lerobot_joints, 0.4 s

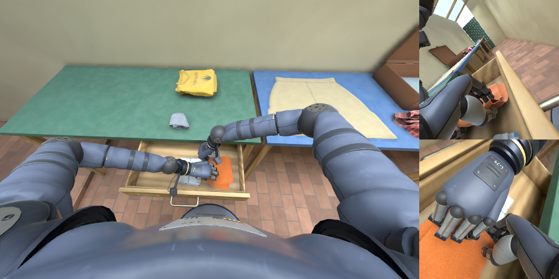R joints 73 12 -117 87 -102 43 166, 415 12 722, 2 -34 -94, -6 94 -34, 14, tips 15 33 124, 21 62 126, 4 62 125, -13 62 122, -28 64 109. L joints 53 41 -112 104 -30 4 73, 315 10 723, 1 -37 -93, -6 93 -37, 17, tips 15 -31 124, 21 -63 126, 4 -64 125, -12 -63 122, -27 -66 110. Torso joints 704. Base. Head 3 58. Camera 119 4 1401, 53 3 -85, 5 -100 0
{"right_j1.pos": 73.3, "right_j2.pos": 12.4, "right_j3.pos": -116.9, "right_j4.pos": 86.7, "right_j5.pos": -102.2, "right_j6.pos": 43.1, "right_j7.pos": 165.9, "right_grip.pos": 15, "right_thumb_x.pos": 14.9, "right_thumb_y.pos": 32.6, "right_thumb_z.pos": 123.8, "right_index_x.pos": 21.4, "right_index_y.pos": 62.0, "right_index_z.pos": 125.6, "right_middle_x.pos": 3.6, "right_middle_y.pos": 61.8, "right_middle_z.pos": 125.2, "right_ring_x.pos": -12.6, "right_ring_y.pos": 62.3, "right_ring_z.pos": 121.7, "right_little_x.pos": -28.1, "right_little_y.pos": 63.9, "right_little_z.pos": 109.0, "left_j1.pos": 53.2, "left_j2.pos": 41.5, "left_j3.pos": -111.9, "left_j4.pos": 104.3, "left_j5.pos": -29.7, "left_j6.pos": 3.8, "left_j7.pos": 72.9, "left_grip.pos": 18, "left_thumb_x.pos": 14.8, "left_thumb_y.pos": -31.2, "left_thumb_z.pos": 124.2, "left_index_x.pos": 21.0, "left_index_y.pos": -63.0, "left_index_z.pos": 125.7, "left_middle_x.pos": 4.0, "left_middle_y.pos": -63.7, "left_middle_z.pos": 125.2, "left_ring_x.pos": -12.2, "left_ring_y.pos": -63.4, "left_ring_z.pos": 121.9, "left_little_x.pos": -27.3, "left_little_y.pos": -65.7, "left_little_z.pos": 109.6, "t1.pos": 704.4, "forward.pos": 0.0, "left.pos": 0.0, "turn_left.pos": 0.0, "pan.pos": 3.0, "tilt.pos": 58.1}

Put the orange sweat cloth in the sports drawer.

{"right_j1.pos": 73.0, "right_j2.pos": 12.4, "right_j3.pos": -115.7, "right_j4.pos": 86.9, "right_j5.pos": -102.6, "right_j6.pos": 44.3, "right_j7.pos": 166.0, "right_grip.pos": 28, "right_thumb_x.pos": 14.8, "right_thumb_y.pos": 23.6, "right_thumb_z.pos": 124.4, "right_index_x.pos": 21.3, "right_index_y.pos": 69.6, "right_index_z.pos": 125.2, "right_middle_x.pos": 3.6, "right_middle_y.pos": 70.2, "right_middle_z.pos": 124.9, "right_ring_x.pos": -12.7, "right_ring_y.pos": 71.0, "right_ring_z.pos": 121.7, "right_little_x.pos": -27.4, "right_little_y.pos": 72.9, "right_little_z.pos": 109.0, "left_j1.pos": 54.0, "left_j2.pos": 42.2, "left_j3.pos": -112.4, "left_j4.pos": 105.2, "left_j5.pos": -29.5, "left_j6.pos": 3.9, "left_j7.pos": 73.0, "left_grip.pos": 30, "left_thumb_x.pos": 15.0, "left_thumb_y.pos": -23.5, "left_thumb_z.pos": 124.5, "left_index_x.pos": 21.0, "left_index_y.pos": -70.8, "left_index_z.pos": 125.4, "left_middle_x.pos": 4.0, "left_middle_y.pos": -70.4, "left_middle_z.pos": 125.0, "left_ring_x.pos": -12.2, "left_ring_y.pos": -70.8, "left_ring_z.pos": 121.9, "left_little_x.pos": -27.3, "left_little_y.pos": -72.8, "left_little_z.pos": 109.6, "t1.pos": 703.2, "forward.pos": -0.1, "left.pos": 0.0, "turn_left.pos": 0.0, "pan.pos": 2.8, "tilt.pos": 58.1}
